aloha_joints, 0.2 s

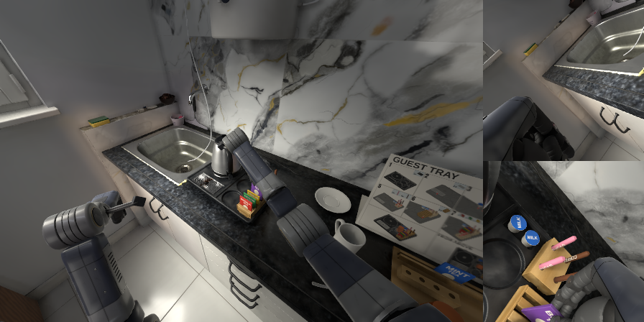R joints -18 70 -26 40 -7 -104 59, 629 -40 983, -23 -8 -97, 78 -61 -13, 1, tips 15 38 124, 23 54 125, 7 52 125, -10 43 56, -22 42 51. L joints 17 19 13 124 -5 -91 -2, 443 396 1006, 21 13 -97, -83 -50 -25, 0, tips 21 -44 80, 17 -48 125, 6 -44 74, -10 -40 66, -22 -39 60. Torso joints 598. Base. Camera 121 5 1473, 80 2 -61, 3 -100 0
[0.291, 0.334, 0.222, 2.168, -0.079, -1.593, -0.028, 0.00, 0.021, -0.044, 0.080, 0.017, -0.048, 0.125, 0.006, -0.044, 0.074, -0.010, -0.040, 0.066, -0.022, -0.039, 0.060, -0.309, 1.229, -0.447, 0.691, -0.129, -1.818, 1.033, 0.01, 0.015, 0.038, 0.124, 0.023, 0.054, 0.125, 0.007, 0.052, 0.125, -0.010, 0.043, 0.056, -0.022, 0.042, 0.051, 0.598, 0.000, 0.000, 0.000]

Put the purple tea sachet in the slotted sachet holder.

[0.291, 0.334, 0.222, 2.169, -0.079, -1.594, -0.028, 0.00, 0.021, -0.044, 0.080, 0.017, -0.048, 0.125, 0.006, -0.044, 0.074, -0.010, -0.040, 0.067, -0.022, -0.039, 0.060, -0.320, 1.236, -0.444, 0.664, -0.128, -1.800, 1.044, 0.00, 0.014, 0.049, 0.120, 0.023, 0.050, 0.124, 0.006, 0.044, 0.121, -0.010, 0.044, 0.055, -0.021, 0.042, 0.051, 0.598, 0.000, 0.000, 0.000]
